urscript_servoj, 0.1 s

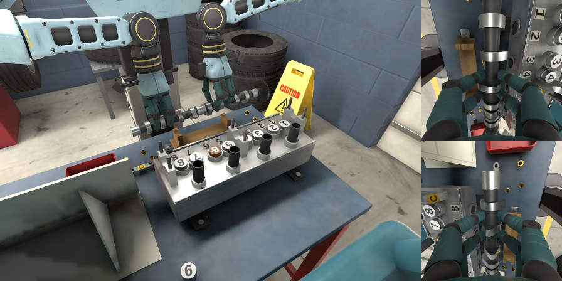R joints 70 37 -104 135 -132 86 102, 305 -78 141, 21 1 -98, -98 -1 -21, 14, tips 19 -16 130, 19 14 130, -19 14 130, -19 -15 131. L joints 86 36 -118 137 -128 77 110, 303 97 142, 21 1 -98, 98 1 21, 14, tips 19 15 130, 19 -15 130, -19 -15 131, -19 15 130. Torso joints 803. Base. Camera 800 -191 509, -66 35 -66, 47 89 0
servoj([1.2246, 0.6505, -1.8148, 2.3539, -2.3054, 1.4953, 1.7722]) # right
rq_move(224) # right
set_thumb([0.019, -0.016, 0.130]) # right
set_index([0.019, 0.014, 0.130]) # right
set_middle([-0.019, 0.014, 0.130]) # right
set_ring([-0.019, -0.015, 0.131]) # right
servoj([1.4934, 0.6346, -2.0509, 2.3940, -2.2277, 1.3460, 1.9122]) # left
rq_move(224) # left
set_thumb([0.019, 0.015, 0.130]) # left
set_index([0.019, -0.015, 0.130]) # left
set_middle([-0.019, -0.015, 0.131]) # left
set_ring([-0.019, 0.015, 0.130]) # left
set_torso([0.803])
set_base([0.000, 0.000, 0.0000])

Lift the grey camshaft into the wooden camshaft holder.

servoj([1.1264, 0.6724, -1.9430, 2.3797, -2.4949, 1.4690, 1.8458]) # right
rq_move(254) # right
set_thumb([0.019, 0.007, 0.119]) # right
set_index([0.019, -0.019, 0.109]) # right
set_middle([-0.019, -0.020, 0.108]) # right
set_ring([-0.019, 0.019, 0.110]) # right
servoj([1.3674, 0.5210, -2.1310, 2.3765, -2.3946, 1.3733, 2.0757]) # left
rq_move(255) # left
set_thumb([0.019, -0.009, 0.119]) # left
set_index([0.019, 0.018, 0.110]) # left
set_middle([-0.019, 0.019, 0.109]) # left
set_ring([-0.019, -0.019, 0.109]) # left
set_torso([0.804])
set_base([0.000, 0.000, -0.0001])
